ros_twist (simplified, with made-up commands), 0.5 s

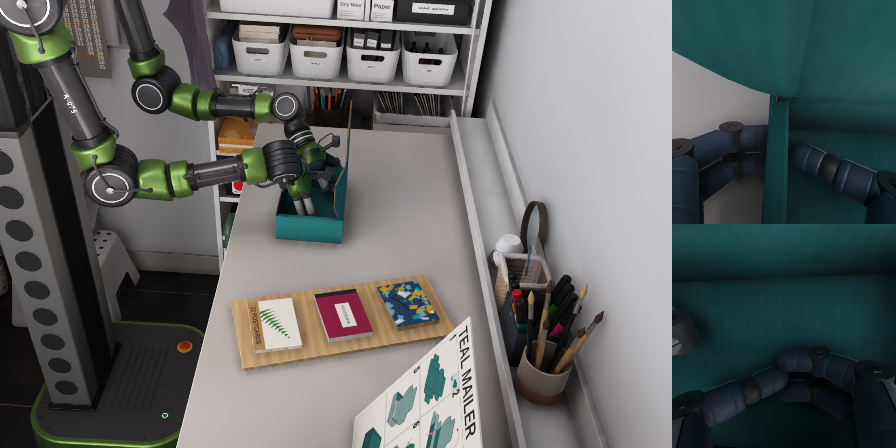R 556 -32 2, 31 11 -94, 6 -99 -10, 0, tips 0 -6 126, 12 4 130, -12 1 125. L 620 85 8, 64 0 -77, -7 -100 -6, 12, tips 0 13 126, 12 -16 130, -12 -15 129. Base. Camera 609 -1318 923, 0 81 -59, 100 3 5

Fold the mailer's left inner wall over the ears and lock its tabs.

right_twist: {linear: {x: 0.000, y: 0.000, z: 0.000}, angular: {x: 0.00, y: 0.00, z: 0.00}}
right_gripper: {position: 0.000}
right_thumb: {thumb_x: 0.000, thumb_y: 0.000, thumb_z: 0.000}
right_index: {index_x: 0.000, index_y: 0.000, index_z: 0.000}
right_middle: {middle_x: 0.000, middle_y: 0.000, middle_z: 0.000}
left_twist: {linear: {x: 0.000, y: 0.000, z: 0.000}, angular: {x: 0.00, y: 0.00, z: 0.00}}
left_gripper: {position: 0.044}
left_thumb: {thumb_x: 0.000, thumb_y: 0.027, thumb_z: 0.006}
left_index: {index_x: 0.000, index_y: -0.025, index_z: 0.001}
left_middle: {middle_x: 0.000, middle_y: -0.027, middle_z: 0.004}
cmd_vel: {linear: {x: 0.000, y: 0.000}, angular: {z: 0.000}}
